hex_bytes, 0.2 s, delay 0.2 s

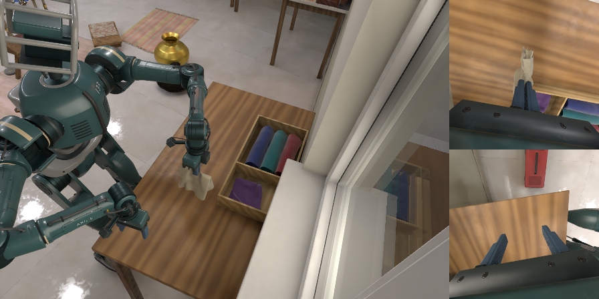R -233 953 457, 0 100 -1, -95 0 30, 72. L -44 900 667, 0 100 0, 39 0 92, 3. Base. Camera 1102, 5 76 65, 100 -6 0

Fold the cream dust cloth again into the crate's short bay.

8098007FC7E37FA81B58E800800800800800800F7E9D07DF7FA
